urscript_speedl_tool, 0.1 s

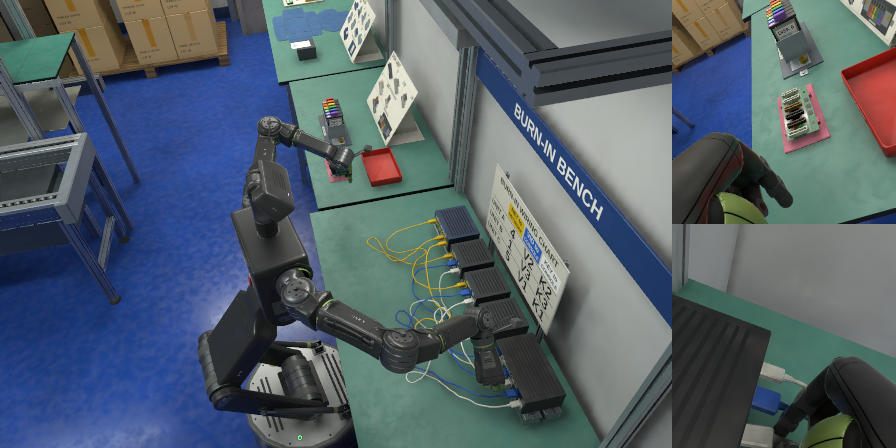R 359 1425 736, 25 97 1, 0 1 -100, 0, tips 10 42 123, 16 55 126, 6 45 63, -10 43 56, -22 41 51. L -60 1327 1597, 16 99 7, 37 0 -93, 9, tips 15 -30 124, 15 -64 125, 6 -43 74, -10 -41 66, -21 -39 60. Base. Camera 1498, -6 70 71, 100 8 0

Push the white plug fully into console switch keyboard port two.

speedl(in_tool([0.001, -0.008, 0.000, 0.00, 0.00, 0.00]), a=5) # right
rq_move(255) # right
set_thumb([0.000, 0.000, 0.000]) # right
set_index([0.000, 0.000, 0.000]) # right
set_middle([0.000, 0.000, 0.000]) # right
set_ring([0.000, 0.000, 0.000]) # right
set_little([0.000, 0.000, 0.000]) # right
speedl(in_tool([0.000, 0.000, 0.000, 0.00, 0.00, 0.00]), a=5) # left
rq_move(232) # left
set_thumb([0.000, 0.000, 0.000]) # left
set_index([0.000, 0.000, 0.000]) # left
set_middle([0.000, 0.000, 0.000]) # left
set_ring([0.000, 0.000, 0.000]) # left
set_little([0.000, 0.000, 0.000]) # left
set_base([0.000, 0.000, 0.00])
